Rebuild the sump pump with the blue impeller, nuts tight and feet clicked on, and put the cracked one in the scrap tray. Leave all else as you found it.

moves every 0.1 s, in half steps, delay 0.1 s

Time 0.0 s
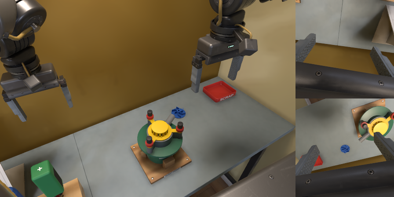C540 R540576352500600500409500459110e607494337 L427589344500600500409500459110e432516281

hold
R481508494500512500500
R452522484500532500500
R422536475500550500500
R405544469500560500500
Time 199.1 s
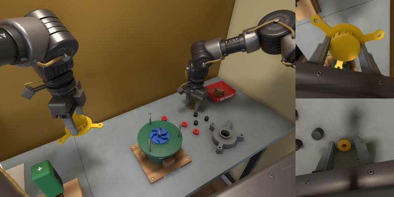C540 R546657415500600500428500570038e596559391 L442606346500600500503500600055e429522286

hold
R500500500500500500462
hold
hold
hold
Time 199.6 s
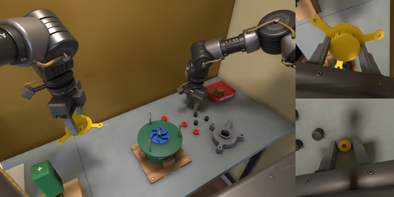C540 R546657415500600500428500570025e596559391 L442606346500600500503500600055e429522286

hold
hold
R500496500
R500470500500498500500
R500434500500494500500
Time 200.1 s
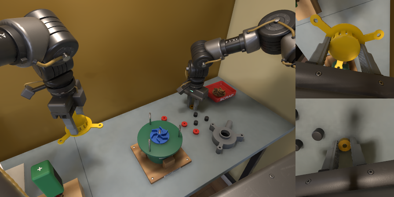C540 R546657415500600500428500570023e596559391 L442606346500600500503500600055e429522286

R500400500500488500500
R499384497500480500500
R495380493500474500500
R491384483498470499500
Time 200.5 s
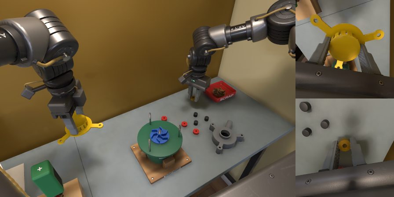C540 R546640415500600500423500564022e598547387 L442606346500600500503500600055e429522286

R478394465498466499500
R466406446500462500500
R452426427500458500500
R443442413500456500500
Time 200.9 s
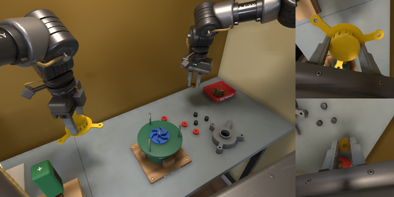C540 R542619409500600500411500545022e596533381 L442606346500600500503500600055e429522286

R438458406498458499500
R437466405498458499500
R436472402498458499500
R435476399500458500500
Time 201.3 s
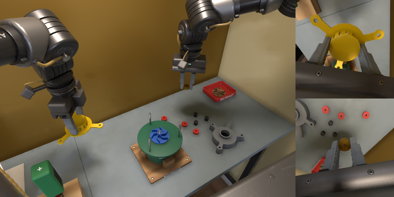C540 R532611394500600500402500521022e589525373 L442606346500600500503500600055e429522286

R435482399499458502500e450476458
R436488402499458502500
R435494399499458502500
R434500401500458500500
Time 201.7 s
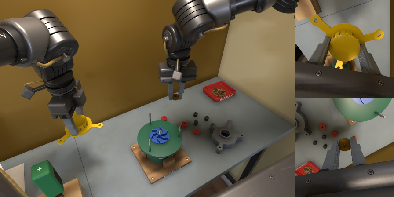C540 R517606372500600500401500488022e579520365 L442606346500600500503500600055e429522286

R443522413500464500500
R454550431500470500500
R472568459499482502500
R490570485
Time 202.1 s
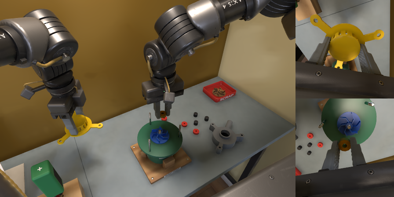C540 R506610354500600501407501464022e567521359 L442606346500600500503500600055e429522286

R501548498
R503522499
hold
hold
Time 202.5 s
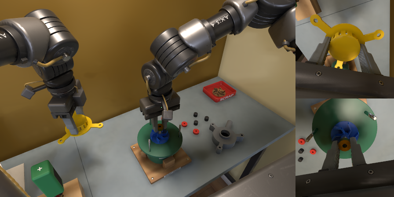C540 R504620352500600500408500461022e563527361 L442606346500600500503500600055e429522286

R500500500
hold
hold
R501500503
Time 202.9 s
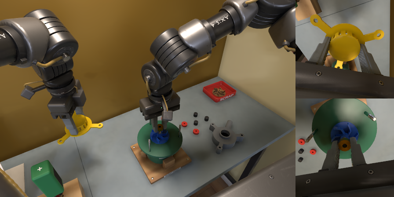C540 R504620352500600500408500461022e563527361 L442606346500600500503500600055e429522286

hold
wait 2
R500500500
R501504498
R501508498
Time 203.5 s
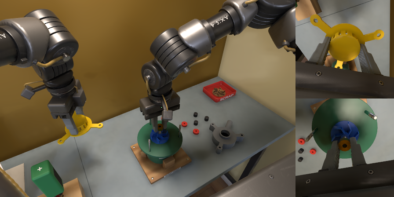C540 R504620353500600500408500461022e563527361 L442606346500600500503500600055e429522286

R501510498
R500510500
R500510500
R501510498
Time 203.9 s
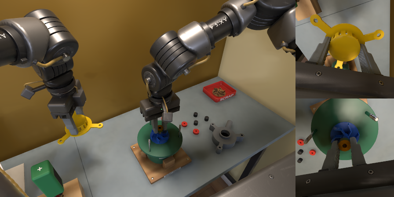C540 R504622352500600500408500461022e563528362 L442606346500600500503500600055e429522286

R501508498
R500508500
R500504500
hold
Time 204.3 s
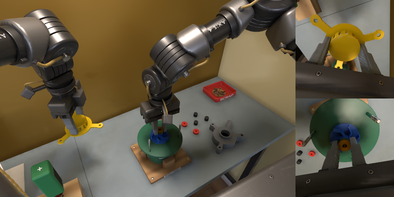C540 R504624352500600500408500461022e562529362 L442606346500600500503500600055e429522286

hold
R500502500498548499500
R500502500498596499500
R500502500500626500500
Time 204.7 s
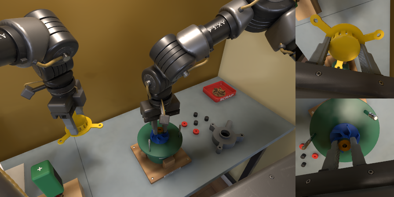C540 R504624352500600500402500479022e562530363 L442606346500600500503500600055e429522286

R500502500500628500500
R500502500498632499500
R500502500500630500500
R500502500500630500500e498514508
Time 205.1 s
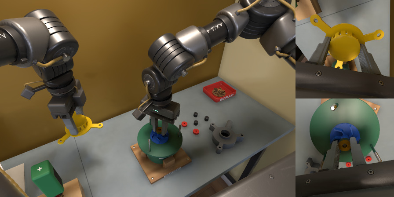C540 R504624352500600500420500560022e562535367 L442606346500600500503500600055e429522286

R500502500498630499500e499504502
R500502500500630500500
R500502500500628500500e500500500
R500502500500628500500
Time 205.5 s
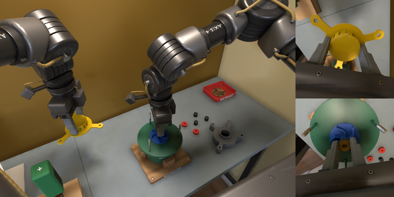C540 R504624352500600500495500600022e562537368 L442606346500600500503500600055e429522286

R500502500500628500500e499496497
R500502500500630500500e501502503
R500502500500630500500e500494496
R500502500500628500500e499504502
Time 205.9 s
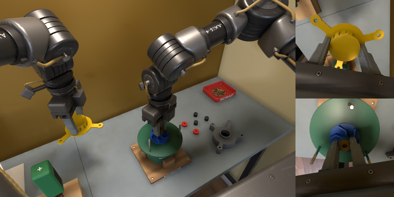C540 R504624352500600500574500568022e562537368 L442606346500600500503500600055e429522286

R500502500500628500500e500500500
R500502500500628500500e499502502
R500502500500628500500e499504502
R500504500500628500500e500502500
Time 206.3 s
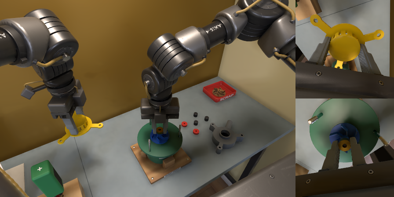C540 R504624352500600500599500487022e562536368 L442606346500600500503500600055e429522286

R500504500500628500500
R500504500500628500500e500498500
R500504500500628500500
R500504500500626500500e501496498
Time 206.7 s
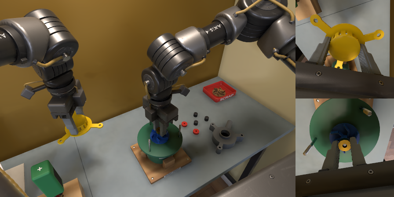C540 R504624352500600500554500416022e562537368 L442606346500600500503500600055e429522286

R500504500500628500500e502502501
R500504500500628500500
R500504500500620500500e500514509
R500504500500580500500
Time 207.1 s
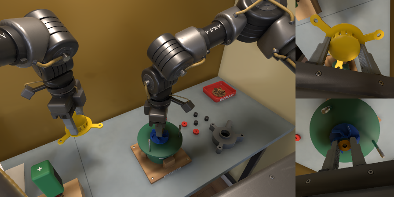C540 R504624352500600500472500404022e562538368 L442606346500600500503500600055e429522286

R500504500500536500500
hold
hold
R500500500500500500500
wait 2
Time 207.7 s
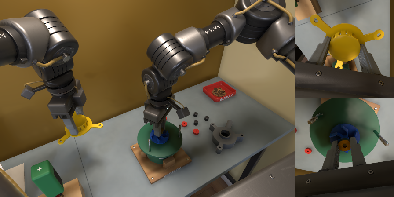C540 R504624352500600500448500415022e562538369 L442606346500600500503500600055e429522286

hold
R500502500500450500510
R500502500500402500509
R500504500500372500500e502476485
R500502500500372500500
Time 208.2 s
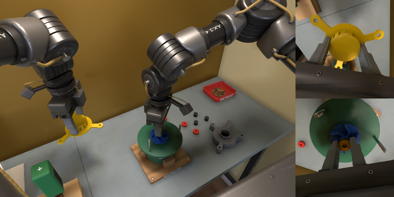C540 R504624352500600500476500403026e562537368 L442606346500600500503500600055e429522286

R500500500500372500500
R500498500500372500500e501472482
R500498500500372500500
R500498500500372500500
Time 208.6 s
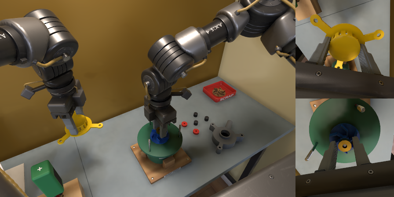C540 R504625352500600500559500419031e562532365 L442606346500600500503500600055e429522286

R500500500500374500500e500474479
R502500501499374502500
R502498501499374502500
R501498498500370500500e499476474
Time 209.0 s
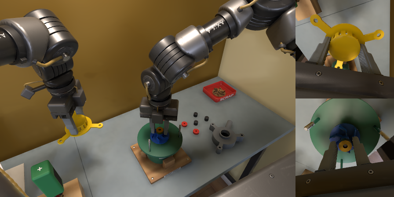C540 R504625352500600500600500492031e562527361 L442606346500600500503500600055e429522286

R500498500502370501500
R500500500500372500500
R500500500500374500500e497476473
R500500500500372500500e497486485
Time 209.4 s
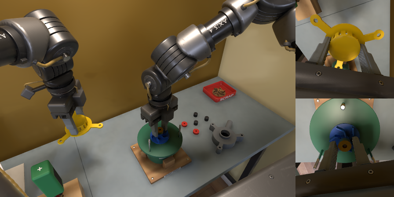C540 R504624352500600500570500572031e561523356 L442606346500600500503500600055e429522286

R501498498500372500500
R501500498500372500500e502498501
R500500500500372500500
R500500500500372500500e503502504
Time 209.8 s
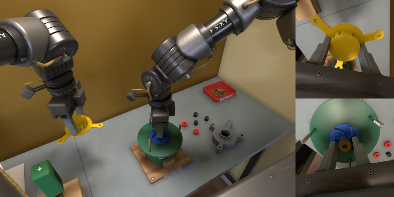C540 R504624352500600500491500600031e560521353 L442606346500600500503500600055e429522286

R500498500500374500500e503502504
R500498500498374499500e504502505
R502500501500372500500e501502503
R502500501500370500500
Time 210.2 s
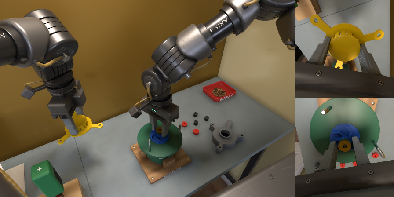C540 R504624352500600500418500557031e561521353 L442606346500600500503500600055e429522286

R501500498500370500500
R500498500500380500500
R500500500500422500500
R500500500500466500500
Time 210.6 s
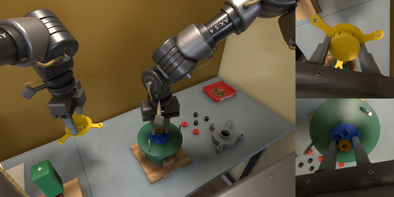C540 R504624352500600500403500475031e560519351 L442606346500600500503500600055e429522286

hold
hold
hold
hold
hold
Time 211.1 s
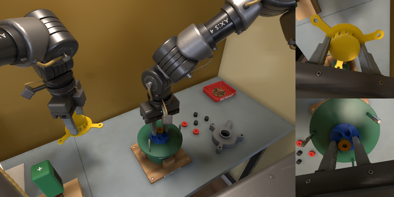C540 R504624352500600500408500461031e560518350 L442606346500600500503500600055e429522286

R501498498
hold
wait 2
R500500500500548500469
R500500500500598500500
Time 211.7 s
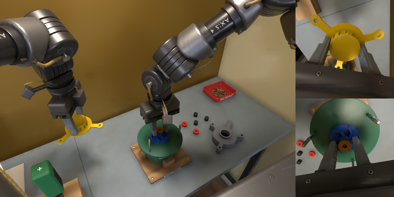C540 R504624352500600500407500462031e560518350 L442606346500600500503500600055e429522286

R500500500500626500500
R500500500500628500500
R500500500500628500500
R500500500500628500500
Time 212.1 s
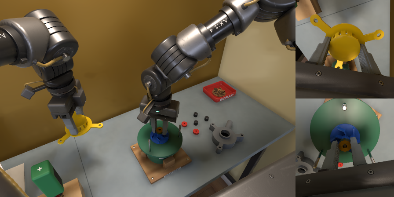C540 R504624352500600500409500542024e561522355 L442606346500600500503500600055e429522286

R500500500500628500500
R500500500500628500500e503520523
R501500498500628500500
R501500498500628500500
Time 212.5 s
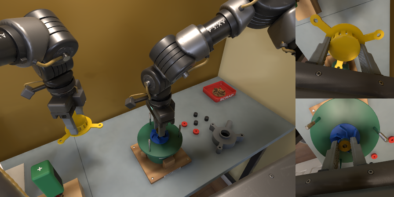C540 R504624352500600500474500597024e562527360 L442606346500600500503500600055e429522286

R501500498500628500500
R501500498500628500500
R501500498500628500500e500522516
R502500497500628500500
